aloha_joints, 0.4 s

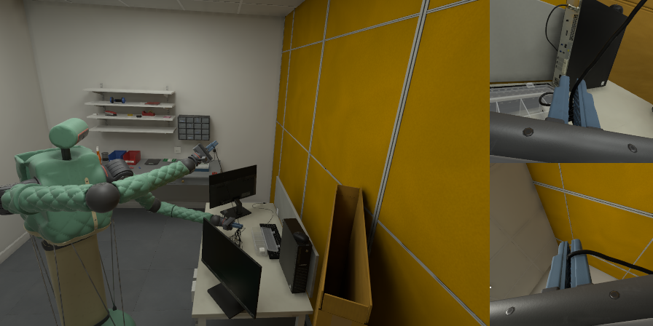R joints 103 -18 -89 89 -43 -42 23, 490 635 829, 15 85 50, 49 38 -78, 3. L joints 151 147 -143 91 163 -21 -122, 504 880 173, 97 22 10, 22 -97 -1, 8. Torso joints 824. Camera 1577 -397 1236, -60 73 -33, 76 65 4
[2.641, 2.570, -2.487, 1.580, 2.849, -0.363, -2.127, 0.07, 1.798, -0.313, -1.555, 1.553, -0.744, -0.732, 0.405, 0.03, 0.824]

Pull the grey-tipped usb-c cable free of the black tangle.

[2.641, 2.570, -2.487, 1.579, 2.849, -0.363, -2.127, 0.08, 1.800, -0.312, -1.551, 1.554, -0.744, -0.732, 0.403, 0.00, 0.824]
